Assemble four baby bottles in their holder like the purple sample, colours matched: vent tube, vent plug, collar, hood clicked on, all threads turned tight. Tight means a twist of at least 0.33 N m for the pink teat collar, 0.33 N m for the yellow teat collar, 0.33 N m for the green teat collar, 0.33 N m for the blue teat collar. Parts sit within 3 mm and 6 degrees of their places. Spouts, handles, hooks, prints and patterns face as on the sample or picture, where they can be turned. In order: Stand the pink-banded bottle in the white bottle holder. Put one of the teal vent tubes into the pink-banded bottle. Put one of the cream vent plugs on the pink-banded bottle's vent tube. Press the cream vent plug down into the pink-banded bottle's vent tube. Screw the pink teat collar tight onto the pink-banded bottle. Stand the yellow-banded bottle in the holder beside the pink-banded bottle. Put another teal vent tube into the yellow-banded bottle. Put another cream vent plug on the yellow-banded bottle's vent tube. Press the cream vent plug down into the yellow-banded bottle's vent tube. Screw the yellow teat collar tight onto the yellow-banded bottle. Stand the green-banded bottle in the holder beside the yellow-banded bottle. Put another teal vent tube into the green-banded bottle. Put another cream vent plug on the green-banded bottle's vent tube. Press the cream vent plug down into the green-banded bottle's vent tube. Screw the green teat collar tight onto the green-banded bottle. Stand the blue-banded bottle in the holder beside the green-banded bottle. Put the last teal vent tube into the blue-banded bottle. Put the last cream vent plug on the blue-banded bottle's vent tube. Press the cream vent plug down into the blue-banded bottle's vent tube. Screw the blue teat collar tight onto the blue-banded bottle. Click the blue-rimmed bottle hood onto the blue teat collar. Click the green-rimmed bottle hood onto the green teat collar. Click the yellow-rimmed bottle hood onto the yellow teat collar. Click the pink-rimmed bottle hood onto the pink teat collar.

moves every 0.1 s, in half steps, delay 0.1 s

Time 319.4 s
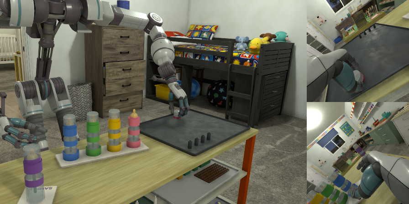C516 R396602485596526505505500400073t521511653i530605655m506604654e260519495 L540617620500600500433500574040t521473653i530414655m506413654e501498734

Li500506500m500505500
Lt500501500i500503500m500499500
Lt501487498i500508498m500504499
Lt502473493i500516495m501508497
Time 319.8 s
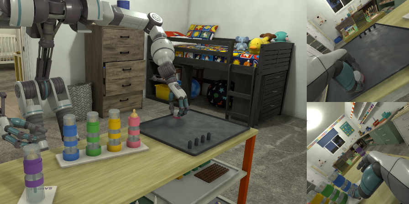C516 R396602485596526505505500400073t521511653i530605655m506604654e260519495 L540617620500600500433500574037t521473653i530418655m505414655e501498734

Lt502471492i500517494m501509497
Lt502476493i500515495
L500492498t502475494i499517495m500511497
L500478498
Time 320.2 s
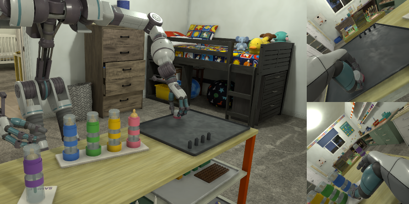C516 R396602485596526505505500400073t521511653i530605655m506604654e260519495 L540617620500600500433500574033t522470653i530419654m506415654e501498734

L495458491500502500500
L487440478
L476432458500504500500
L465432438500508500500
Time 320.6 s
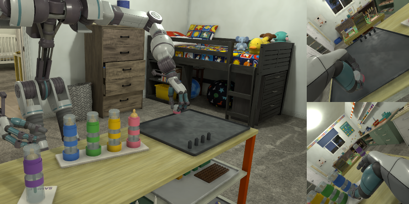C516 R396602485596526505505500400073t521511653i530605655m506604654e260519495 L538607617500600500434500575033t522471653i530420655m505416655e501495735

L459438423500512500500
L455446419500512502500e521524469
L452454414500510502500e528526460
L452456414500510500500e529534452
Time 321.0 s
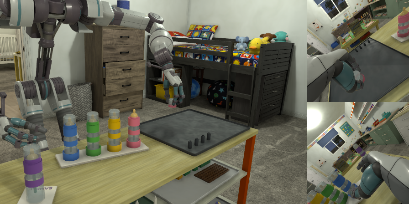C516 R396602485596526505505500400073t521511653i530605655m506604654e260519495 L528593599500600500440500580033t522471653i530420655m505416655e505498729

L448460412500512500500e530542446
L450462412500512500500t501474493m501509497e531544440
L451464410500510500500e532544432
L451464410500510500500
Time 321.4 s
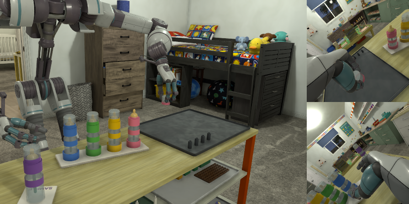C516 R396602485596526505505500400073t521511653i530605655m506604654e260519495 L517585580500600500447500585033t522471653i530420655m505416655e512508716

L449466410500512500500
L446468411500512500500
L448466412500510500500
L451466410500510500500e526530405
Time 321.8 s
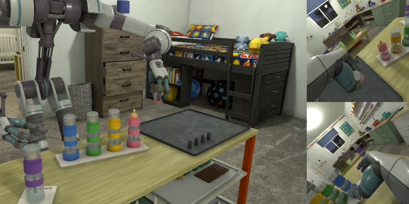C516 R396602485596526505505500400073t521511653i530605655m506604654e260519495 L507578564500600500453500588033t522471653i530420655m506416655e516515703

L449470410500512500500e525526401
L449470408498512500500e519524398
L447476409498510500500e513526395
L447476407498510500500e510522392
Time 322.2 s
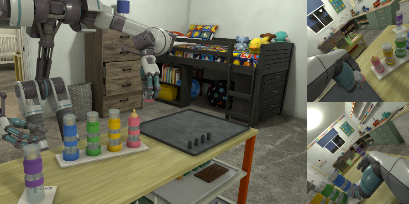C516 R396602485596526505505500400073t521511653i530605655m506604654e260519495 L495571542500600500461500592033t522471653i530420655m506416655e522522676

L448490412500510502500e503524395
L452498414500510500500e496522400
L460508429e492520418
L469510449498502500500t502472492m501510496
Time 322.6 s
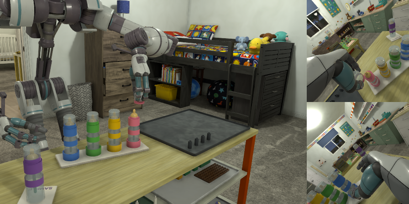C516 R396602485596526505505500400073t521511653i530605655m506604654e260519495 L485570524500600501467500594033t522471653i530420655m506416655e522527655

L482510471t502469491i500519494m501511496
L494504489t501474493i500516495m501510497
hold
hold
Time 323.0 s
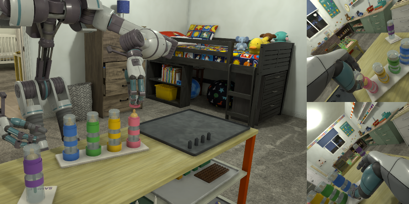C516 R396602485596526505505500400073t521511653i530605655m506604654e260519495 L483571520500600500467500595033t522471653i531420655m506416655e521529651

hold
L498516500
L496534501
L496546501
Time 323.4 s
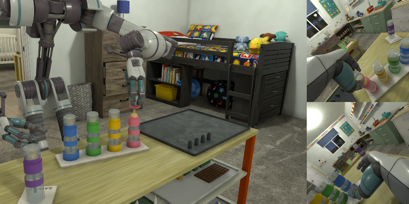C516 R396602485596526505505500400073t521511653i530605655m506604654e260519495 L482575520500600500467500595033t521471653i531420655m506416655e520530652

L498546502
L500540500
L500532500
L500526500
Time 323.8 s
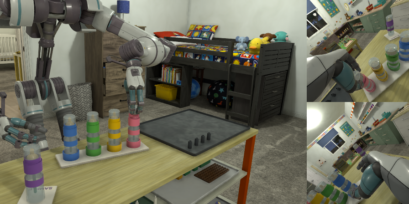C516 R396602485596526505505500400073t521511653i530605655m506604654e260519495 L482582520500600500467500595033t521471653i531420655m506415655e519534652

L500524500e500504500
L500530502t503470491i499518494m500511496
L502538502t503467490i499520494m500512496
L502538502t504464488i499523492m500513496
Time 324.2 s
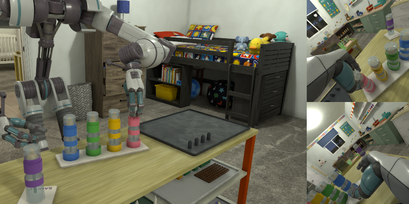C516 R396601486597526505505500400073t521511653i530605655m506604654e260519495 L482584520501600499467502595032t521471653i531420654m506416654e519535653

hold
L502528502i498522492
L502516502
L502508502
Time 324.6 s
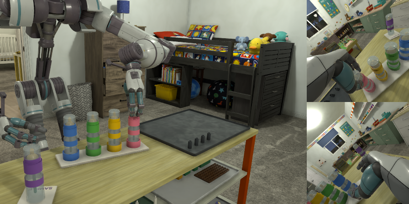C516 R396602486596526505505500400073t521511653i530605655m506604654e260519495 L482584520500600499468501595032t521470653i530420654m505416654e519535653

L502500502
L502498502
hold
hold
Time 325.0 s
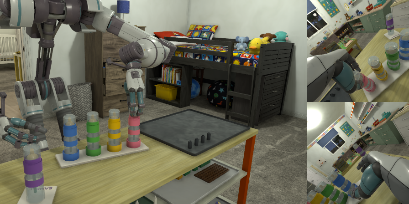C516 R396602485596526505505500400073t521511653i530605655m506604654e260519495 L482584520500600499467501595032t521471653i530420654m505416654e519535653

Lt503470492i499518494m501511497
Lt502480495i500512496m501507498
Lt500493499i500504499m500503499
Lt500500499i500500499m500500499
L498502500502498500500t500501500i499500500m500499500
Li500499500
L500500500m500499500
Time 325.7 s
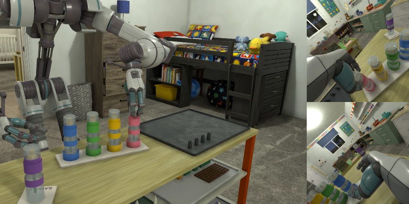C516 R396602485596526505505500400073t521511653i530605655m506604654e260519495 L482584520500600500467500594037t521474653i530418654m505414654e519535652

L500498500500498500500t500502500i500497500m500497500
L500486500t500505500i500491500m500493500
L500468500t500508500i500487500m501490500
L500444500i500489500
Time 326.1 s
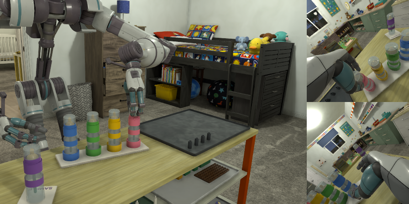C516 R396602485596526505505500400073t521511653i530605655m506604654e260519495 L482583520500600500466500594042t521475653i530415655m505411654e519534652

L497428504t500503500m501496500e513464494
L492422515e516460500
L486430528e515464510
L485454532
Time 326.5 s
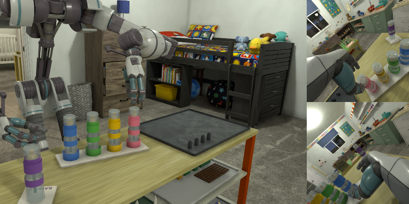C516 R396601485597526505505500400073t521511653i530605655m506604654e260519495 L482568522500600500466500594057t521481653i530404655m506403654e521528651

L488468525
L492486513
hold
hold
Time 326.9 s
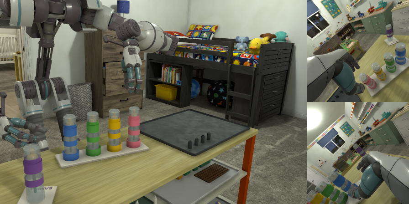C516 R396602485596526505505500400073t521511653i530605655m506604654e260519495 L479561527500600500466500594057t521481653i530404655m506403654e523525654

hold
hold
hold
hold
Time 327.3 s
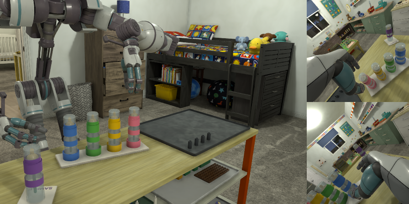C516 R396602485596526505505500400073t521511653i530605655m506604654e260519495 L479561527500600500466500594057t521481653i530404655m506403654e523525654

hold
hold
hold
hold
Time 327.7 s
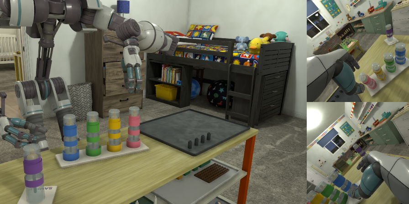C516 R396602485596526505505500400073t521511653i530605655m506604654e260519495 L479561527500600500466500594057t521481653i530404655m506403654e523525654

hold
hold
hold
hold
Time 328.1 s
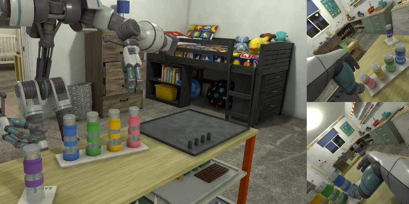C516 R396602485596526505505500400073t521511653i530605655m506604654e260519495 L479561527500600500466500594057t521481653i530404655m506403654e523525654

done
